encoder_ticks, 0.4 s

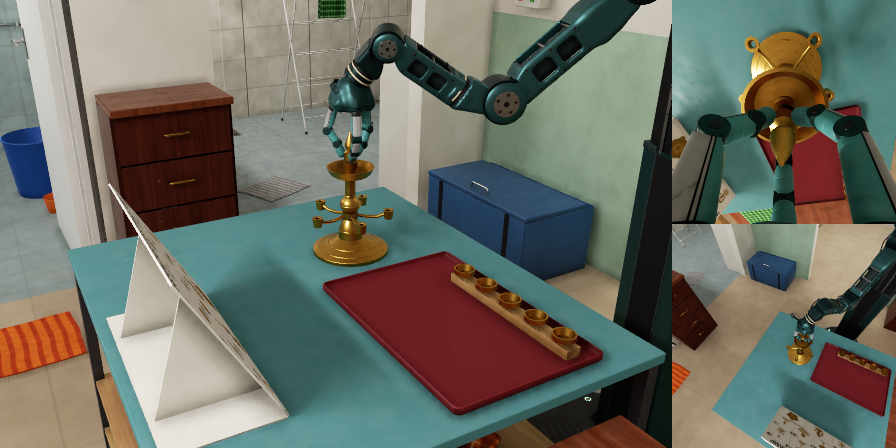R joints 3 40 84 -14 -85 -162, 633 -50 233, 3 0 -100, -91 41 -2, 19, tips 0 -18 152, 15 9 152, -16 9 152. Torso joints 793. Base. Camera 809 1338 677, -9 -91 -40, -99 11 -1
2077,2503,3006,1892,1083,205,19,0,-18,152,15,9,152,-16,9,152,793,0,0,2048

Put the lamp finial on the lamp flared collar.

2052,2537,2940,1771,1037,381,20,0,-19,152,15,9,153,-16,10,153,793,0,0,2048
